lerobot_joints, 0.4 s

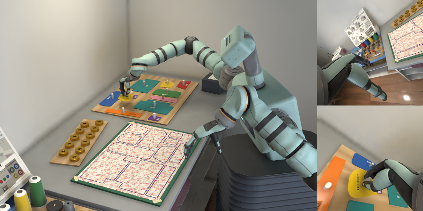R joints 111 92 -99 97 -138 85 -116, 603 -470 77, 0 0 -100, 60 -80 0, 5, tips 13 28 104, 20 46 105, 6 47 105. L joints 0 96 63 122 135 -115 76, 418 373 256, 0 0 -100, -100 0 0, 81, tips 13 10 103, 18 -89 104, 3 -90 105. Torso joints 106. Base. Camera 683 1300 885, -13 -89 -44, -99 14 0
{"right_j1.pos": 110.9, "right_j2.pos": 91.9, "right_j3.pos": -98.9, "right_j4.pos": 96.6, "right_j5.pos": -138.2, "right_j6.pos": 85.4, "right_j7.pos": -115.7, "right_grip.pos": 7, "right_thumb_x.pos": 13.2, "right_thumb_y.pos": 28.5, "right_thumb_z.pos": 104.3, "right_index_x.pos": 20.1, "right_index_y.pos": 46.1, "right_index_z.pos": 105.3, "right_middle_x.pos": 5.7, "right_middle_y.pos": 46.8, "right_middle_z.pos": 105.1, "left_j1.pos": -0.1, "left_j2.pos": 96.2, "left_j3.pos": 62.9, "left_j4.pos": 122.0, "left_j5.pos": 134.7, "left_j6.pos": -115.1, "left_j7.pos": 76.0, "left_grip.pos": 100, "left_thumb_x.pos": 12.7, "left_thumb_y.pos": 10.4, "left_thumb_z.pos": 103.3, "left_index_x.pos": 17.8, "left_index_y.pos": -89.1, "left_index_z.pos": 104.3, "left_middle_x.pos": 3.4, "left_middle_y.pos": -89.5, "left_middle_z.pos": 105.2, "t1.pos": 105.9, "forward.pos": 0.0, "left.pos": 0.0, "turn_left.pos": 0.0}

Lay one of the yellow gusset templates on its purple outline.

{"right_j1.pos": 110.3, "right_j2.pos": 94.0, "right_j3.pos": -95.0, "right_j4.pos": 111.5, "right_j5.pos": -135.2, "right_j6.pos": 73.8, "right_j7.pos": -124.6, "right_grip.pos": 0, "right_thumb_x.pos": 13.2, "right_thumb_y.pos": 32.8, "right_thumb_z.pos": 103.2, "right_index_x.pos": 20.1, "right_index_y.pos": 44.3, "right_index_z.pos": 104.7, "right_middle_x.pos": 5.5, "right_middle_y.pos": 44.0, "right_middle_z.pos": 104.0, "left_j1.pos": -0.1, "left_j2.pos": 96.3, "left_j3.pos": 62.9, "left_j4.pos": 122.0, "left_j5.pos": 134.7, "left_j6.pos": -115.1, "left_j7.pos": 75.9, "left_grip.pos": 100, "left_thumb_x.pos": 12.7, "left_thumb_y.pos": 10.4, "left_thumb_z.pos": 103.3, "left_index_x.pos": 17.8, "left_index_y.pos": -89.1, "left_index_z.pos": 104.3, "left_middle_x.pos": 3.4, "left_middle_y.pos": -89.5, "left_middle_z.pos": 105.2, "t1.pos": 105.9, "forward.pos": 0.2, "left.pos": 0.1, "turn_left.pos": 0.0}
